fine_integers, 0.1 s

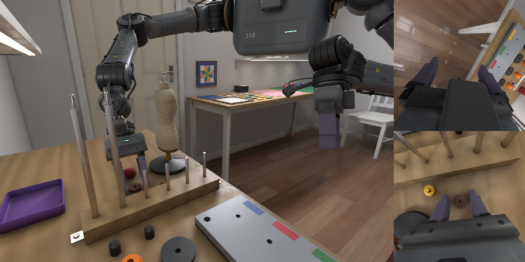R 585 -162 19, 19 46 -87, 92 -38 0, 46. L 329 224 122, 31 18 -93, 95 -10 30, 94. Base. Camera 860 217 297, -78 -54 -31, -56 83 -2
58468,-16212,1850,-23175,-15510,-6181,4570,32920,22375,12250,22045,20474,5415,9400,0,0,0

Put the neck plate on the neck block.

58545,-16202,1881,-23140,-15523,-6187,4079,32918,22361,12250,22046,20473,5414,9400,-3,1,0
